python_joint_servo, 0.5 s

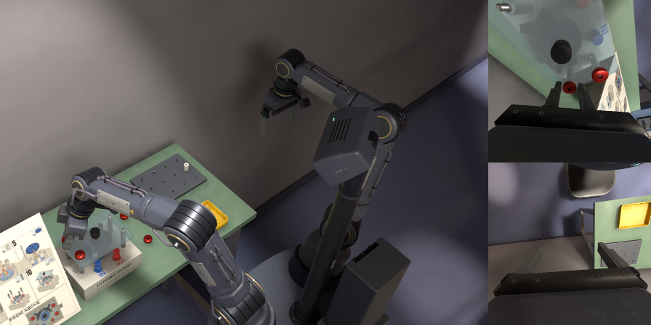R joints -27 6 -15 84 -18 95 11, 396 -243 256, 0 0 -100, 0 100 0, 110. L joints 3 13 -14 88 -31 62 49, 470 439 144, 17 25 -95, -83 56 0, 32. Torso joints 433. Base. Camera -464 889 1479, 46 -54 -71, -67 -73 12
right.servo_j([-0.470, 0.098, -0.263, 1.467, -0.318, 1.652, 0.195])
right.gripper.move(0.110)
left.servo_j([0.051, 0.231, -0.240, 1.530, -0.533, 1.081, 0.848])
left.gripper.move(0.032)
torso.move(0.433)
base.move(0.000, 0.000, 0.000)

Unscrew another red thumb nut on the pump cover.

right.servo_j([-0.470, 0.098, -0.263, 1.467, -0.318, 1.651, 0.195])
left.servo_j([0.378, 0.172, -0.013, 1.540, -0.263, 0.994, -0.205])
left.gripper.move(0.000)
